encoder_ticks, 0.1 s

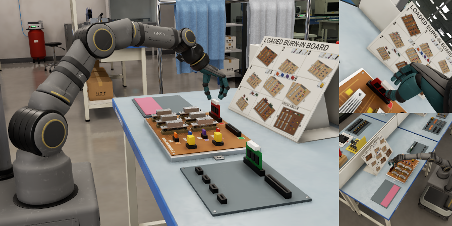R joints -42 39 -17 62 -11 47 38, 593 279 895, 2 1 -100, 100 -1 2, 24, tips 13 21 105, 18 57 106, 4 57 106. Torso joints 395. Base. Camera 143 -912 1185, 23 94 -26, 97 -25 -3
1572,2489,1856,2757,1919,2587,2479,24,13,21,105,18,57,106,4,57,106,395,0,0,2048

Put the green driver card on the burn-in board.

1607,2399,1858,2842,1926,2575,2423,23,13,21,104,18,57,105,3,57,106,395,0,0,2048
